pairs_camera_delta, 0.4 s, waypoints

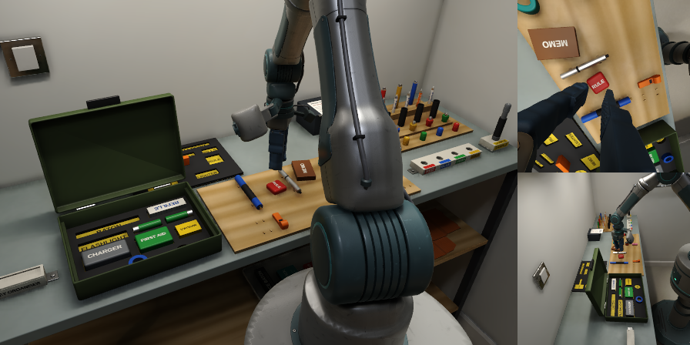R 44 -21 1108, -4 88 48, -24 46 -86, 26. Base. Camera 1572, 2 -82 -57

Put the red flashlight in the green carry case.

position x=+136 y=-39 z=+62 rotation rx=+0.0 ry=+21.7 rz=+15.3 | base forward=+0 left=+0 turn_left=+0.0
